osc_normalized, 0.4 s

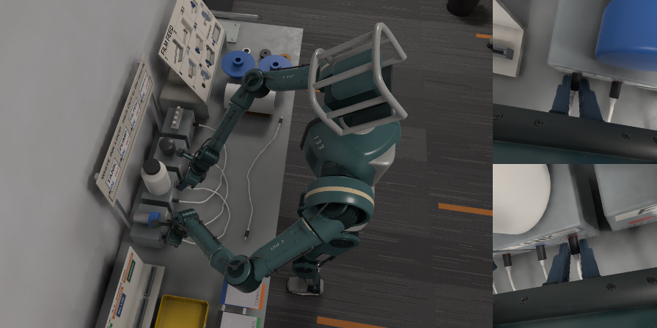R 580 35 52, 52 25 -82, 1 -96 -28, 16. L 580 242 53, 44 3 -90, 0 -100 -3, 14. Base. Camera 212 713 1532, 8 -48 -87, -99 -16 0

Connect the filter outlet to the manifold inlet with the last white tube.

[0.000, 0.000, 0.000, 0.000, 0.000, 0.000, 0.45, 0.000, 0.000, 0.000, 0.000, 0.000, 0.000, 0.45, -0.003, -0.001, 0.000]
